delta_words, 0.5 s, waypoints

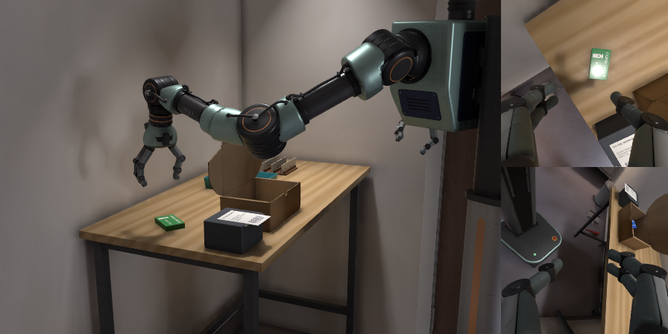R 497 348 1731, -53 70 -47, -84 -51 19, 65, tips 0 -41 145, 12 40 146, -12 40 146. L -245 376 1456, -9 99 15, 85 0 53, 78, tips 0 48 146, 12 -47 147, -12 -47 147. Base. Camera 537, 0 24 97, 100 1 0

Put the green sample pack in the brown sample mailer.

R left 1 near 1 tipaway 0 open 1t500500500i500500500m500500500 L left 1 near 1 tipaway 0 open 1t500500500i500500500m500500500 B501481467
